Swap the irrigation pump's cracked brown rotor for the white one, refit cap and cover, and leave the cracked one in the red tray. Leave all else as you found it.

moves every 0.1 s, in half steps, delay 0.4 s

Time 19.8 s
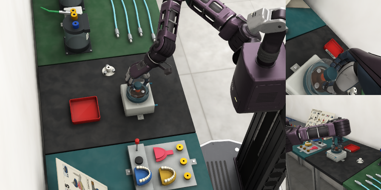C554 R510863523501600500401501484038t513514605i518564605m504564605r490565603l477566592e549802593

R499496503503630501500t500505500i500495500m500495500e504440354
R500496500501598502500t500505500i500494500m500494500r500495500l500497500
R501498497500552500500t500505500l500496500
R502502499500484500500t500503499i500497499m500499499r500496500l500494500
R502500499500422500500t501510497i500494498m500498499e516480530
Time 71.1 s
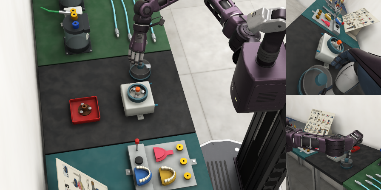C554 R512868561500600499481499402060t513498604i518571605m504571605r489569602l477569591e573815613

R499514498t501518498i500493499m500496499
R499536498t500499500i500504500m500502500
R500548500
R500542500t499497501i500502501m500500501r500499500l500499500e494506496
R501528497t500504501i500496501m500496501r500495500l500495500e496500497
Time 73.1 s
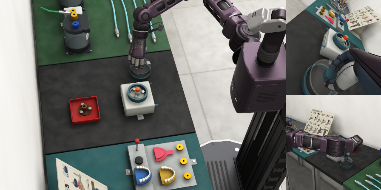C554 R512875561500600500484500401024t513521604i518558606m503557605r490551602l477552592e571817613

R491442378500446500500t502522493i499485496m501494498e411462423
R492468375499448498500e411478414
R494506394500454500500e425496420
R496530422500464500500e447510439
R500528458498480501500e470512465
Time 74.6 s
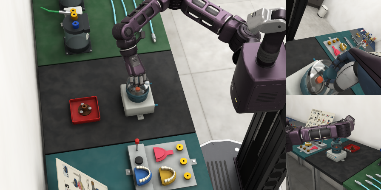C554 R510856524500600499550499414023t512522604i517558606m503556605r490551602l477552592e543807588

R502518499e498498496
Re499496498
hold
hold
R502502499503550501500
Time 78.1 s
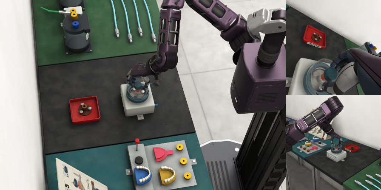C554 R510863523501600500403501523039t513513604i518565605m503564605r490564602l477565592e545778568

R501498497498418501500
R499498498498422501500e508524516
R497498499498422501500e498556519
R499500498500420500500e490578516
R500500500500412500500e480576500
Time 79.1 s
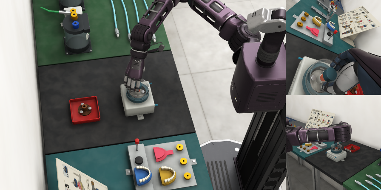C554 R509863524500600500475500403038t513514604i518564605m503564605r490564602l477566592e552808598

R501500497501478502500t500504500i500496500m500497500
R503502501503548501500t500499500i500496500
R503502501503600501500t500506499i500499500r500497500l500497500e548486564
R503500501500624500500t501514497i499495499m500497499
R502500499498622501500t502522493i499491497m500494498e555464556
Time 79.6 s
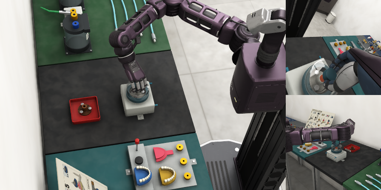C554 R509863523500600499562499422027t513519604i518559605m503558605r490558602l476559592e541813585

R501498497498608501500t503519494i499490497
R501498497498594501500t502520493i499487496m500491497r500497500l501497500
R500498496498588501500t502519494e519456507
R501498497500586500500
R501500497500586500500i500487497
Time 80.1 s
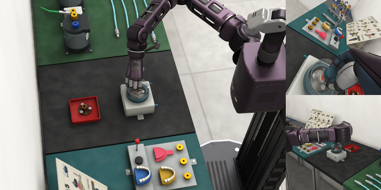C554 R510864524500600501485501401023t512523604i518559605m503558605r490555602l476556592e550809597

R501500497500592500500t502517495i500488498
R499498498500606500500t501516496i500489498m501493498e467494463
R499500498500620500500t501514496i499491498
R501500497500628500500t501511497i499493498m501495499e441454404
R501500497500632500500t501508498i499495499m500496499e448412365
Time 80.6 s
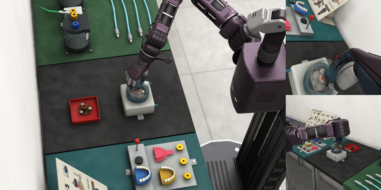C554 R510864524500600501427501431023t513523604i518558605m503557605r490552602l477553592e554801598

R502500499503632501500t501506499i499496499e464388338
R502500499503632501500i499495499e485394328
R503500501503634501500e500420336
R503498501501626502500t501509498i500494499e502460373
R502498499501584502500
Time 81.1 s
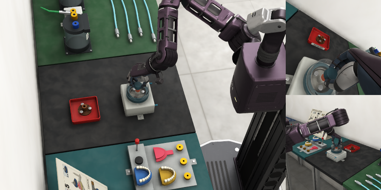C554 R510864523501600499403501522024t512522604i518558605m503558606r490552602l477553592e543792580

R502500499500534500500t500509498
Rt500508498i499495499
Rt501507499i499496499
Ri499497499
R504498498500498500500t500504499i500498499m500498499
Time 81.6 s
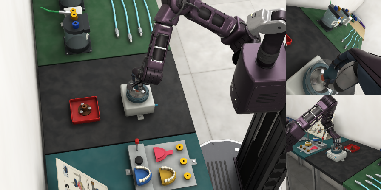C554 R509864523500600501470499595024t512521604i518558605m503557606r490552602l477553592e541777547

R504496498500494500500t500501500i501500500m500500501
R504496500500468500500t500498500i500502500m500502500r500502500l500502500e510486511
R503498501500424500500t500496500i500504500m500504500r500505500l500505500
R502498499500388500500t500493500i500506500m500507499r500511500l500513500
R504498498500374500500i500504500r500511500l500511500e518504604
R505500497498372501500t500497500e512552651
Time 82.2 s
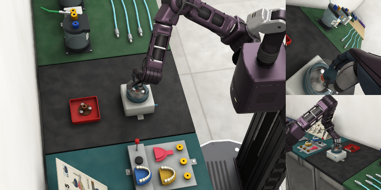C554 R509864523500600500467500594026t513520605i519559605m503558606r490552602l477553592e541777547

R503500496497374499500t500500499e515596678
R500500500498374501500t500501500i499500500e532620675
R499498503499376503500e548598639
R501498502499384503500
R499498498498402501500
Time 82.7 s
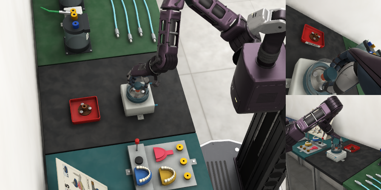C554 R510864523501600500404501527038t513513605i518564605m503564605r490564602l477566592e544778566

R498498496500416500500
R497500499500424500500e508514512
R497498499498424501500e502544519
R499500498498422501500e494574520
R502498499498420501500e484582508
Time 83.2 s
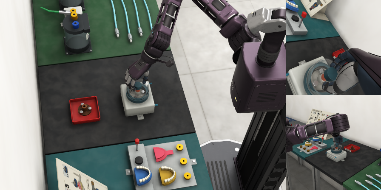C554 R510863524500600500423500437037t513514605i517564605m503565605r490565602l477566592e553795595

R502500499500406500500
R502500499500390500500t500504500i500496500m500496500r500497500l500497500
R501500497500378500500t500505500i500495500m500495500r500495500l500496500
R503500496500376500500t500506500i500495500m500495500r500495500l500496500e441514426
R503500496498406501500t500505500i500495500m500495500r500495500l500496500
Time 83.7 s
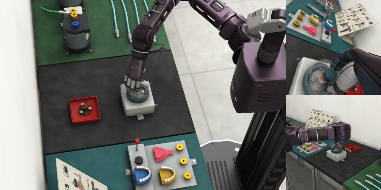C554 R510863524500600500477500403037t513514605i517564605m503565605r490565602l477566592e553806598

Rt500509498i500495499m500498499r500496500l500496500
R502500499501522502500t502525492i500487497m501494498r500495500l500494500
R502500499503582501500t504537482i500480493m501491496e542484556
R502500499503616501500t504534484i499481493m501492497
R504500498500624500500t504531486m500491497r500497500l500497500
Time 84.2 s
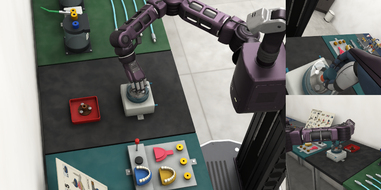C554 R510864524501600499561499421026t513519605i517558606m503558605r490558602l477561592e541813586

R503500496498614501500t504526490i498483495e551460547
R502498495498600501500t504522492i499485496m500492498
R500500496500592500500t503519494i499487497m500494499e521462512
R501500497499590498500t503514496i499490498m500496499e509490505
R501500497499592498500t502510497i499492498m501497499
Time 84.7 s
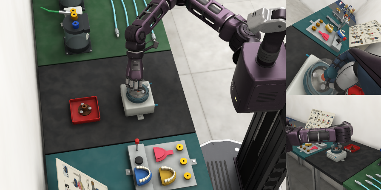C554 R510864524500600501501501400022t512524604i518559605m504558604r490554602l477555592e549810596

R501500497500594500500t502506499i500494499m501498500
R501500497501606502500t502505499i500494499
R501500497500622500500t502508498i500492498m500497499e449482438
R500500496500630500500m500496499e439438398
R501502497502632499500t503509498e443400361
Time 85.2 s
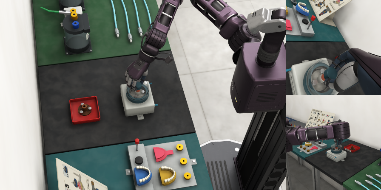C554 R510864524501600500424500435024t512522604i517559606m503558605r490552602l477554592e554804599

R502500499504632498500t503513497i499491498m500495499e463382336
R503500501504634498500t504516495i499489497m500495498e483392327
R503500501504634500500t504516495e500414327
R500498500503628501500t502513497i499491498m500496499e500456365
R502498499501584502500t500505499i500497499m500499500
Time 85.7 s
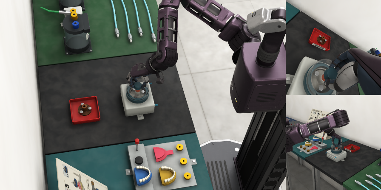C554 R510864523501600499405501531024t512522604i518558605m503558605r490552602l477554592e543794581

R502498499500528500500t498499500i500501500m500502500r500501500l500501500
R503498501500458500500t499497500i500503500m500503500r500503500l500503500
R502496499500408500500t499496500i500505500m500505500r500506500l500506500e520478543
R503498501500378500500t499484500i500515500m500515501r500518500l499519500
R504498498500370500500t499470498i500524500m500523501r500526501l497526497e516522623
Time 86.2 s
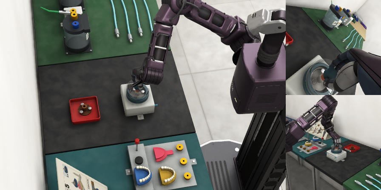C554 R510864523500600500468500595024t514521604i518559605m503557605r490552602l477554592e541777547

R505500497500370500500t500468496i500532495m501532497r500538496l499531490e511576669
R501500497498372501500t499473492i500526491m501527493r500529493l500522489e521612685
R498500501498372501500m501518493r500520493l502513492e540618665
R499498503499376503500l502507495
R500498500499390503500t501497498l501505496
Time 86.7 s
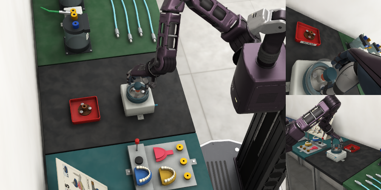C554 R510864523501600500413501549055t512505605i518574606m503572606r489569603l475572592e544776561

R501498497498408501500i499501500
R499498498500422500500t501500500
R497500499498424501500e506526517
R497504499498424501500e497564521
R500508500498422501500
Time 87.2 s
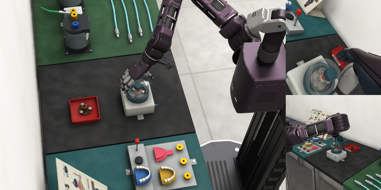C554 R510864524500600501418501442081t512478597i518600597m504600599r489601596l477596579e552795594

R502510499500416500500
R503512496501400502500
R503516496500386500500
R501516497500376500500
R501514497498382501500t500503502i500492505m500494504r500492505l500493505e443518425
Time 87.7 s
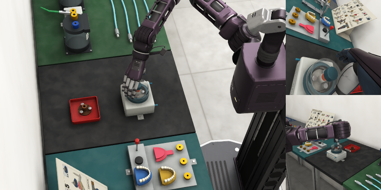C554 R509865524500600500470500405081t513479597i517600598m504600599r489601596l476598578e553803598

R503508496498422501500t500512506i500488507m500489506r500487506l500489508
Ri500487507m500488506r500487505l500490507
Ri500493503m500489503r500495502l500496503
Rt500502501i500498501m500496501r500495501l500498501
Rt501496498r500495500l500497502
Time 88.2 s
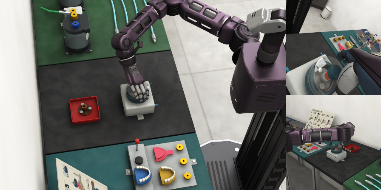C554 R509869524500600499559499419081t513480598i517597600m504597601r489597599l477594581e542814587

Rt502521504i500488503m500495501l500496502
R502500499t502542502i500477505m500488501r500498500
Rt501543501i500477504m500488501
Rt502543500i499476504m500487500r500499500l500499501
Rt503543499i499474504m500486500r500499500
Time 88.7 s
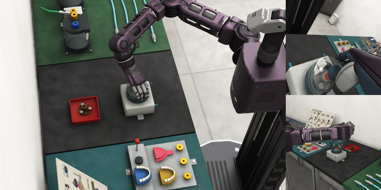C554 R510869523500600499564499423081t512487602i517590604m504587605r490584602l476586587e540814584

Rt503544498i499473504m500485500
Rt503546498i499472504m500484500r500493501
Rt503540500i499475504m500486500
R503504496500526500500t503537501i499477504m500487500r500495501
R504504498500570500500t503536501i499478504m500488500r501497500
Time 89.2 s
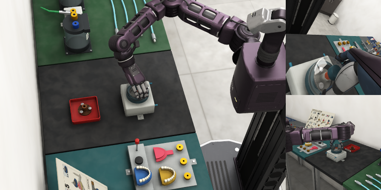C554 R509868524500600499564500423081t512492604i517589604m503586606r489583602l477583589e540813584

R502504499500604500500t501535501i499479504r501498500e552482568
R502504499500616500500t500534502m501489500
R502504499499610498500t500533502i500479504r500499500
R502504499497596499500e536456529
R502504499498584501500t500531502i500480504m500489500
R504504498500580500500i499481504e515460504
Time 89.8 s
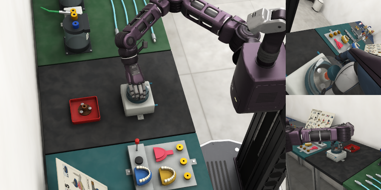C554 R509868524499600501531501405081t514492604i517589604m503586605r489582602l477582589e545812591

R505504497499576498500t500530503e508500507
R504504498497576499500m500490501e504532514
R502504499500586500500t502529503
R502504499500602500500
R502504499501614502500t502532502i499479504m500488500r501497501
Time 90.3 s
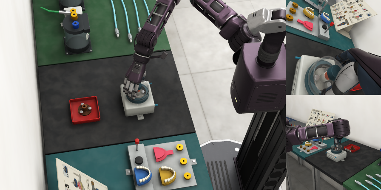C554 R510869524500600501453501412081t512492604i518589604m504586605r489582602l477582589e553801597

R503504496499620503500t502534501i499478504e444480427
R503504496500618500500e441436393
R502504499500618500500e448412372
R503502501503590501500t505532502r500496500e468430394
R503502501503548501500
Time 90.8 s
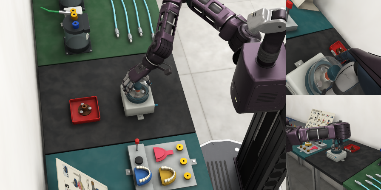C554 R510869524501600500405501470081t512492604i517589604m504586606r489582602l477582589e549806594

Rt515526504i495484503m498489501r500496501
R504502505500508500500t522523504i493486503m496489501
R504502505t524521504i493487503m496490501
R504502503500506500500t515514504i495491502m498493500r499498500e500496496
R503502501502498499500t498505501i499496501m500498500r500500499e503484492
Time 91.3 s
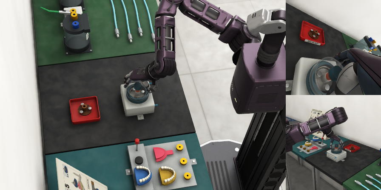C554 R509869523500600500410500544081t501493602i521587605m506587605r490583602l477582589e539792572

R505500502502488499500t489500499i502500500m502502500r500502500l500501499e508476494
R507498501502484499500t489499498i502503499m502505499r501505500l500503499
R507492501500484500500t492497498i501505498m501507498r500507500l500505497
R504478500500480500500t499489494i498513492m499513493r500513495l499515489
R502458499500472500500t505489495i496514490m498510494r500511495
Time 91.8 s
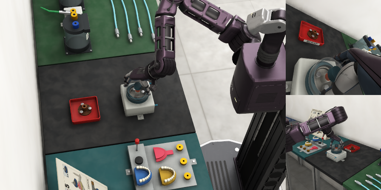C554 R509868523500600500410500544081t512490603i520588605m505586605r489582602l477582589e539791571

R503432496500458500500t507493497i497509494m498507496r500510494l500510493
R511410499500446500500i498502497r500506496l500503498
R535402504500436500500t505500500i499499500
R560408509500430500500t505500500m499500500e585494595
R574426512500430500500t502500500e583510591
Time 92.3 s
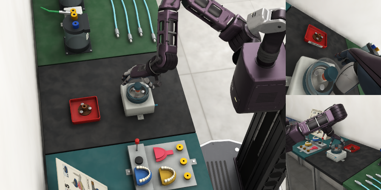C554 R510865524500600500404500528081t505480598i520599600m505598600r490595599l476594581e543787575

R570448511500442500500l500501499
R544474504500464500500t500500499
R517492499
hold
hold
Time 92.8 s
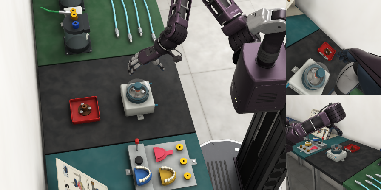C554 R519844525499600500403499476081t513478598i518601597m504601599r490601595l476597579e561782594

hold
hold
hold
R500502500
hold
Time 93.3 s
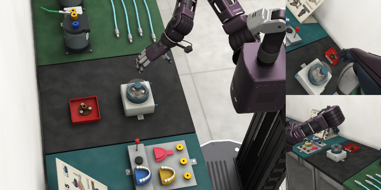C554 R524840526499600500408499461081t513478597i518601597m504601599r490601595l476598578e566784600

hold
hold
hold
hold
hold
hold
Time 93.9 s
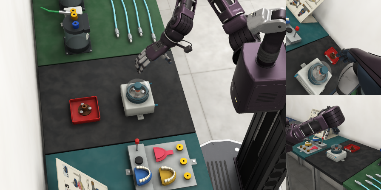C554 R524840527499600500408500461081t513478597i518601597m504601599r490601595l476598578e566784600

hold
hold
hold
hold
hold
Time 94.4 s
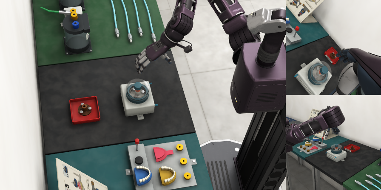C554 R524840527499600500408500461081t513478597i518601597m504601599r490601595l476598578e566784600

done
